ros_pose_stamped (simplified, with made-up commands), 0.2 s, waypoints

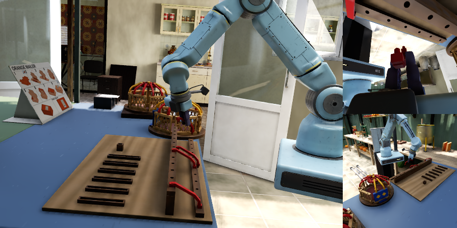R 496 122 150, -18 -32 -93, 87 -50 1, 9. Base. Camera 188 1093 393, 35 -91 -21, -93 -37 7
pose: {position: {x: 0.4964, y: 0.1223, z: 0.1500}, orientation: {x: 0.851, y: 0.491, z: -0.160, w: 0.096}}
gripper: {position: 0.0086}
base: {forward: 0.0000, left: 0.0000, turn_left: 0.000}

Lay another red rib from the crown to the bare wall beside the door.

pose: {position: {x: 0.5198, y: 0.0677, z: 0.1639}, orientation: {x: 0.819, y: 0.542, z: -0.157, w: 0.108}}
gripper: {position: 0.0000}
base: {forward: -0.0002, left: -0.0001, turn_left: 0.000}
